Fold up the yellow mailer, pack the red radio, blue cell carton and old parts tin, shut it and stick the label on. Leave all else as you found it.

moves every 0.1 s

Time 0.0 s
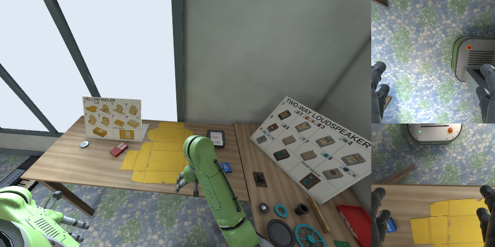C543 R509652317500600500400500507126t518426647i518574647m482574647r482426647e541617252 L387662282500600500600500493126t518574647i518426647m482426647r482574647e450622243 E503542

R501500499 L501499499
B500504499
B499513498
R499499499 B498525496
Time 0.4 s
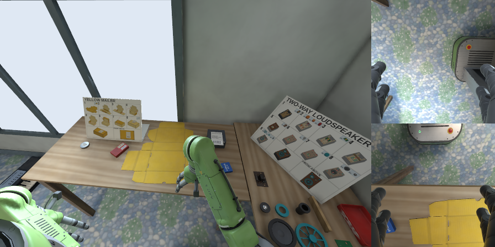C543 R508652317499600500400499507126t518426647i518574647m482574647r482426647e539617252 L386661281499600500600501494126t518574647i518426647m482426647r482574647e449622243 E503542

B498536493
L493503499 B498545491
B497550491
B497553491
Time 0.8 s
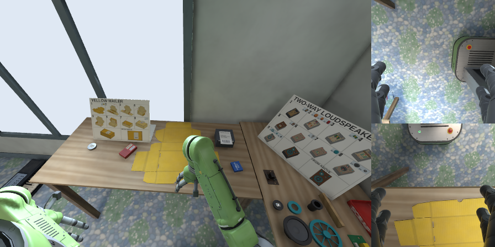C543 R508652317500600500400500507126t518426647i518574647m482574647r482426647e540617253 L387662282500600500600500494126t518574647i518426647m482426647r482574647e450622243 E503542

B497552491
B498547491
B498539492
B498530494
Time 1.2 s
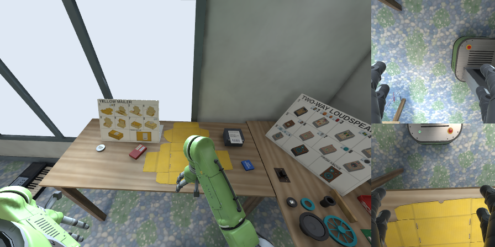C543 R510652317501600500400501507126t518426647i518574647m482574647r482426647e544617252 L388662282500600500600500493126t518574647i518426647m482426647r482574647e453622243 E503542

B499519497
hold
hold
B500500500
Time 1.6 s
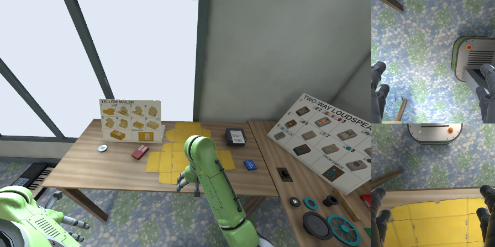C543 R510652317500600500400500507126t518426647i518574647m482574647r482426647e541617252 L388662282500600500600500493126t518574647i518426647m482426647r482574647e451622243 E503542

R501502499 L501501499
R497507499e499507501 L497508499e498507501
R497513499e500514500 L497515499e500514500
R499519499e500520500 L499521499e501520500
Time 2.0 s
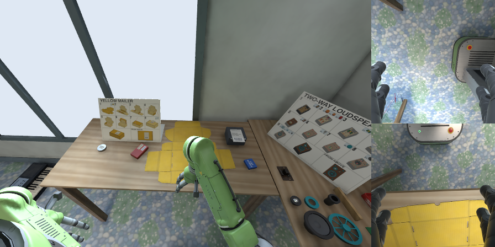C543 R509653317500600500400500507126t518426647i518574647m482574647r482426647e541617252 L387663282500600500600500494126t518574647i518426647m482426647r482574647e450621243 E503542

R501524499e500524500 L501524499e500524500
R502524499e500524500 L502523499e500524500
R502522499e500522500 L502521499e500522500
R501521499e500521500 L501520499e500521500
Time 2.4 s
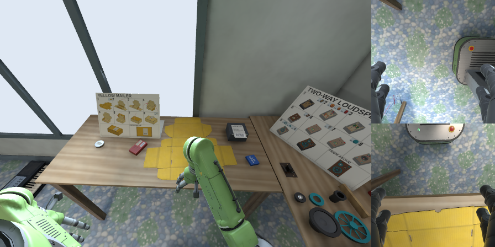C543 R509654317500600500400500507126t518426647i518574647m482574647r482426647e540617252 L387664282500600500600500494126t518574647i518426647m482426647r482574647e450622243 E503542

R500521499e500521500 L500521499e500521500
R500520499e500521500 L500520499e500521500
R500520499e500521500 L500520499e500521500
R501521499e500521500 L501520499e500521500
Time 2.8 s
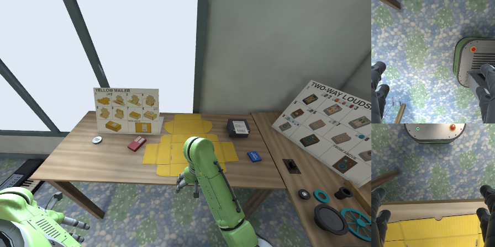C543 R509654317500600500400500507126t518426647i518574647m482574647r482426647e541617252 L387664282500600500600500493126t518574647i518426647m482426647r482574647e450622243 E503542

R501521499e500521500 L501521499e500521500
R501519499e500520500 L501519499e500520500
R500515500e500516501 L500515499e499518501
R500509500e499510501 L500508500e499511501
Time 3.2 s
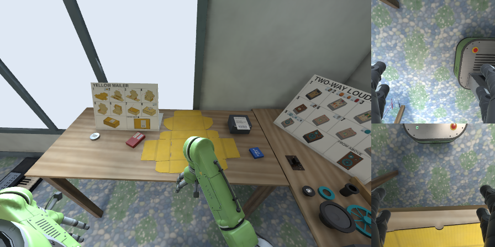C543 R509653317500600500400500507126t518426647i518574647m482574647r482426647e541618252 L387663281500600500600500494126t518574647i518426647m482426647r482574647e450622243 E503542

Re499504501 Le499504501
L501500499
hold
hold
hold
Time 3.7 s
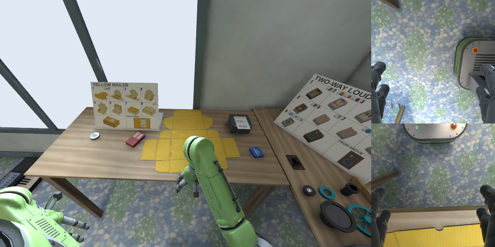C543 R509653317500600500400500507126t518426647i518574647m482574647r482426647e540618253 L387663282500600500600500494126t518574647i518426647m482426647r482574647e450623243 E503542

E499506
E494524
E489545
E487553
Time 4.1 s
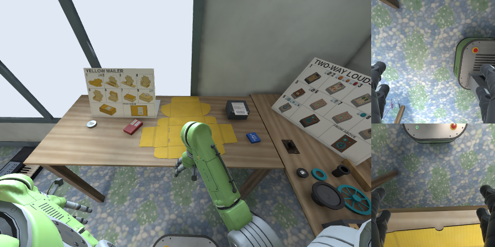C549 R506651318500600500400500504126t518426647i518574647m482574647r482426647e540616255 L386660280500600500600500496126t518574647i518426647m482426647r482574647e450620243 E501549

E491541
hold
hold
hold
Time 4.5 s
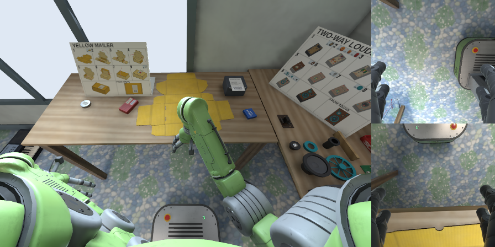C555 R504649320500600500400500501126t518426647i518574647m482574647r482426647e539614257 L385658278500600500600500499126t518574647i518426647m482426647r482574647e449618243 E500555

hold
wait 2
R503501520506499496500t500502500i500498500m500498500r500502500 L478502497497505507500t500498500i500502500m500502500r500498500
R505503543512498492500t500508500i500492500m500492500r500508500 L455504495494509514500t500492500i500508500m500508500r500492500
R504500553514497491500t500512500i500488500m500488500r500512500e486506524 L445501497492510517500t500488500i500512500m500512500r500488500
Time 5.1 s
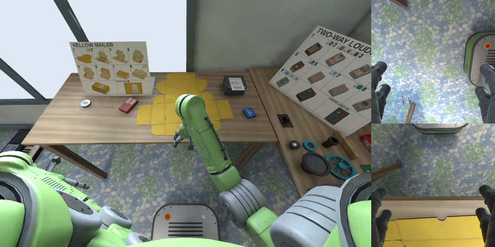C555 R505649330506599508400506500126t518429647i518571647m482571647r482429647e536616263 L375659278490599496599509492126t518571647i518429647m482429647r482571647e445621246 E500555

R503495556515497491500t500511500i500489500m500489500r500511500e486502524 L442496498492510518500t500489500i500511500m500511500r500489500e488508507
R504488556516498491500t500508499i500489499m500489499r500511499 L442489498491511518500t500491500i500511500m500511500r500489500
R505482556517498491500t500506500i500489500m500489500r500511500 L442482498490510518500t500494500i500511500m500511500r500489500
R504476556518497490500t500505500i500489500m500489500r500511500 L443477497489510518500t500496500i500511500m500511500r500489500
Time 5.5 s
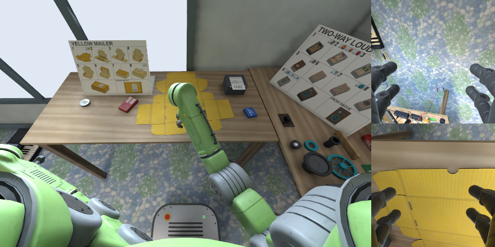C556 R508644355519594529402521499099t518442646i518556647m482556647r482444647e530615274 L348654276464592486591531474099t518558647i518443647m482443647r482557647e435621251 E500555

R504471555519497490500t500506500i500488500m500488500r500512500 L444472497487510518500t500495500i500511500m500511500r500489500
R505465554519498489500t500507500i500489500m500489500r500511500 L445465498486511519500t500493500i500511500m500511500r500489500
R508461552519498489500t500508500i500489500m500489500r500511500 L447459500484512519500t500492500i500511500m500511500r500489500
R512456549520498488500t500509500i500488500m500488500r500512500 L452453505481513520500t500492500i500512500m500512500r500488500
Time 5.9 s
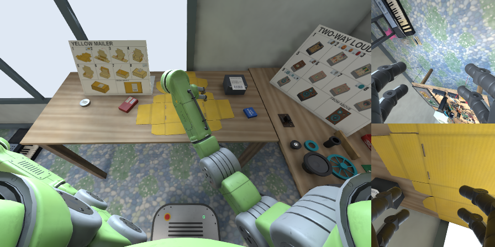C556 R511629379533579552407537503078t518450647i518543647m482543647r482457647e524611285 L323640276439576476575545452078t518551647i518456647m482456647r482544647e425620256 E500555

R517452546520499487500t500509500i500488500m500488500r500512500 L458447512478515521500t500491500i500512500m500512500r500488500
R523449542521499485500t500509500i500488500m500488500r500512500 L470443523474517521500t500491500i500512500m500512500r500488500
R529447539521499484500t500508500i500488500m500488500r500512500 L481442533472519521500t500491500i500511500m500511500r500489500
R535446533521499482500t500511500i500495500m500495500r500505500 L493444543471520521500t500490500i500505500m500505500r500495500
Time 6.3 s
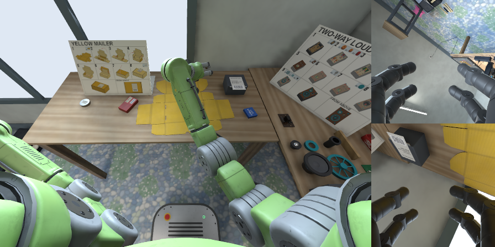C556 R521607399547552572417554515053t518460647i518529647m482529647r482471647e523608292 L308615286414543472545539420054t518540647i518470647m482470647r482530647e421619263 E500555

R541444528522500480500t500512500i500495500m500495500r500505500 L504447551471520520500t500488500i500504500m500504500r500496500
R542443523522500479500t500512500 L513451556473519520500t500495500
R542441519521499477500t500503499i500492498m500492498r500508498 L519454558476518519500t500492498i500516496m500516496r500484496
R541437516521499475500t500513496i500477492m500477492r500523492 L525457560477517519500t500497500i500501500m500501500r500499500
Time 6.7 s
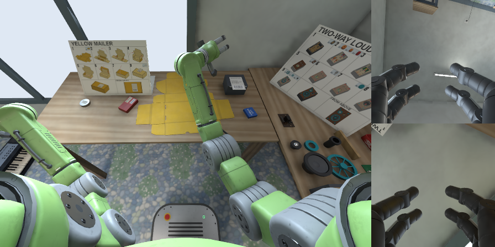C556 R539581411557511582437570534035t518473647i518524647m482524647r482476647e528609295 L312593310401508488512510401039t518530647i518475646m482475646r482525646e424620268 E500555

R537434512521498472500t500501500i500498500m500498500r500502500 L530459560478516519500t500492499i500508498m500508498r500492498
R528430509521495467500t500511498i500489497m500489497r500511497 L536460559479515520500t500498500i500493501m500493501r500507501
R515431506521492463500t500497502i500512504m500512504r500488504 L541461558480515521500i500495501m500495501r500505501
R490441502518488460500r500491502 L545463556480514521500
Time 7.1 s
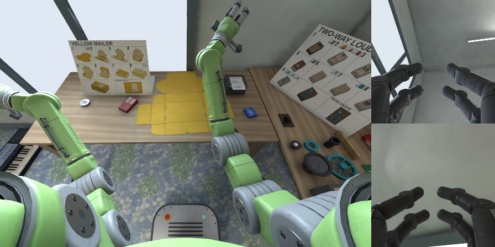C556 R550550416544462581471579553017t518481645i518513644m482513644r482487644e536611298 L327575337403479512492479403032t518525646i518477646m482477646r482523646e428621272 E500555

R465455499514484458500 L549465554481513522500t500501501
R444473496509481459500 L553466551481512524500
R432491494505480461500i500502500m500502500 L556467548481511526500
R429508492502479462500 L560469545480509529500
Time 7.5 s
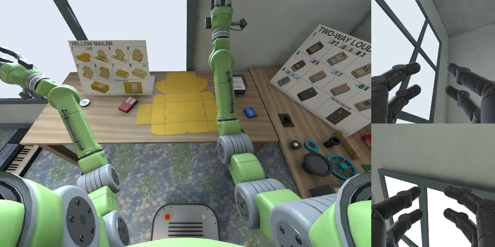C556 R526537416492439579505579561031t518476647i518523647m482523647r482477646e540614300 L349560360419455537489449415036t518526647i518474647m482474647r482526647e432621275 E500555

R431521489499479462500e504506505 L563471542479507532500e504502503
R441537487496480462500 L563475538478505536500
R453547487494482463500 L559480533477503538500
R470543488493487471500 L548489525481502532500
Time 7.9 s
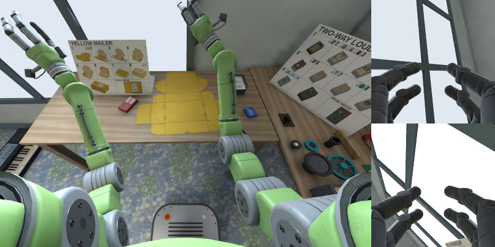C556 R498552411442463572530573562032t518476647i518524647m482524647r482477646e541615300 L377548378450437560518425436036t518526647i518474647m482474647r482526647e434623277 E500555

R484535489494491480500 L536497517487502525500
R490532491495493483500 L531499514489501521500
R492531492495494484500 L530499514489501519500
R495533490494494483500 L535502515489502521500
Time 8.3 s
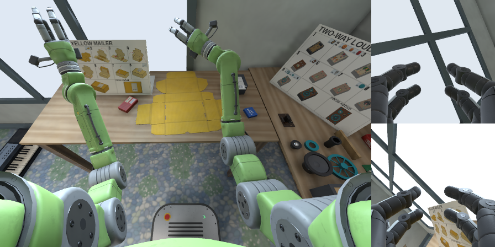C556 R492566408429484568542568560032t518476647i518524647m482524647r482477646e543615299 L390548385470436570541424449036t518526647i518474647m482474647r482526647e433631281 E500555

R498539488493494482500 L542506516489502524500
R501542488492495481500 L547507517489503525500
R505546485491495478500 L552512517487504528500
R511554481489494475500 L561520517486505533500
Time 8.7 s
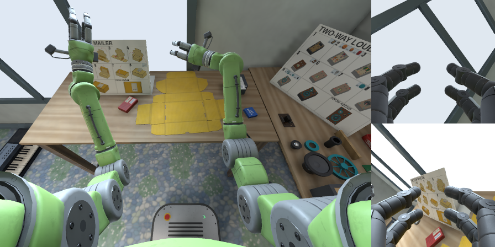C556 R491587402423517562558560555032t518476647i518524647m482524647r482477646e544616296 L412553394497444583568438460036t518526647i518474647m482474647r482526647e434635284 E500555

R519558479488495474500 L566528516486506535500
R525557478488496474500 L566534513487507536500
R529554478487496474500 L564539508488508536500
R533548477487497474500 L560542503488509535500
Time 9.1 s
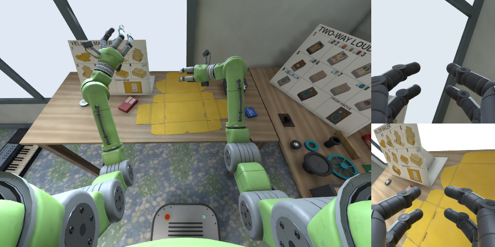C556 R501614393434555551575544550032t518476647i518524647m482524647r482477646e545617293 L440569400529468590589474462036t518526647i518474647m482474647r482526647e438636284 E500555

R536542477488497475500 L555545499489509535500
R539539477488498475500 L551547494490510535500
R541533477488499475500e501499500 L546549489490511535500e505498501
R544528478489499475500 L541552486490512536500e509498499
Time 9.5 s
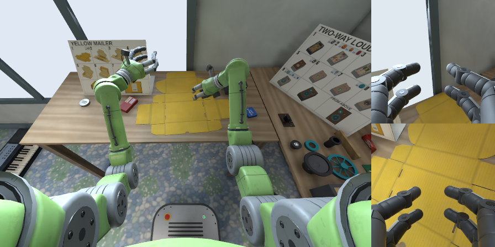C556 R519632382459583537586522546032t518476647i518524647m482524647r482477646e546617291 L463591398549502587586514451036t518526647i518474647m482474647r482526647e442637283 E500555

R545522479489499476500 L532553483491512536500
R545518479489499476500 L524553480491513536500
R535511484492499481500 L514551478491513536500
R516503493 L504548477491512535500
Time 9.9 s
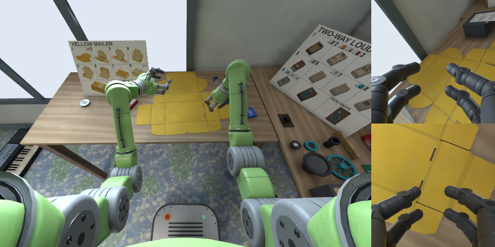C556 R538641373488596523589500546032t518476647i518524647m482524647r482477646e546616290 L474616390552541575558548434036t518526647i518474647m482474647r482526647e446638282 E500555

L495544477491512533500
L487540477490512532500
L479536477490511531500
L472531477490510530500
